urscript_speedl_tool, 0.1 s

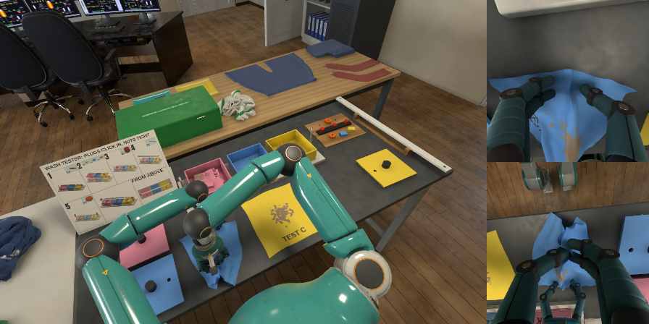R -155 755 309, 0 100 -1, -93 0 -38, 0, tips 0 -6 143, 12 7 145, -12 7 145. L -198 833 472, 0 100 0, 96 0 27, 36, tips 0 27 145, 12 -27 146, -12 -26 146. Base. Camera 850, -6 71 70, 100 9 0

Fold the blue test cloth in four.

speedl(in_tool([0.000, 0.000, 0.000, 0.00, 0.00, 0.00]), a=5) # right
rq_move(255) # right
set_thumb([0.000, 0.000, 0.000]) # right
set_index([0.000, 0.000, 0.000]) # right
set_middle([0.000, 0.000, 0.000]) # right
speedl(in_tool([0.000, 0.000, 0.000, 0.00, 0.00, 0.00]), a=5) # left
rq_move(215) # left
set_thumb([0.000, -0.030, -0.004]) # left
set_index([0.000, 0.019, -0.002]) # left
set_middle([0.000, 0.025, -0.002]) # left
set_base([0.000, 0.000, 0.00])
